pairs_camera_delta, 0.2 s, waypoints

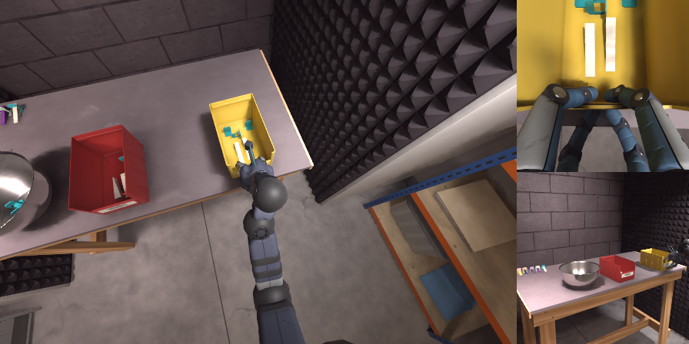R -22 -7 625, -18 -21 96, 85 45 26, 21, tips 0 -20 146, 14 0 145, -2 18 146, -17 1 146. Base. Camera 617, 0 -36 -93

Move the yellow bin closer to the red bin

position x=+0 y=+0 z=+0 rotation rx=+0.2 ry=-0.1 rz=+0.0 grip=-21 thumb thumb_x=+0 thumb_y=+7 thumb_z=-3 index index_x=-9 index_y=+0 index_z=-5 middle middle_x=+2 middle_y=-13 middle_z=-6 ring ring_x=+12 ring_y=-2 ring_z=-5
